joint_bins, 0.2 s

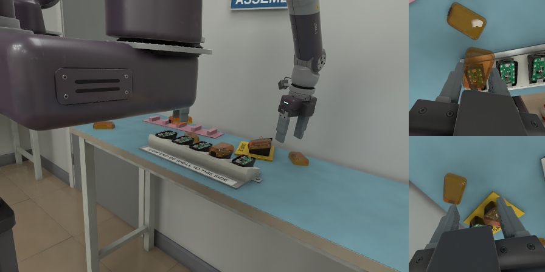R joints 4 56 24 60 11 35 100, 582 -200 90, 11 11 -99, -92 39 -6, 65. L joints -9 38 32 87 0 22 -13, 459 130 98, 1 0 -100, -38 -93 -1, 44. Torso joints 789. Base. Camera -181 -448 302, 77 57 -30, 61 -79 8

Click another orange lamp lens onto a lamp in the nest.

134 146 115 111 130 138 168 176 112 129 127 127 126 130 185 112 128 128 128 128
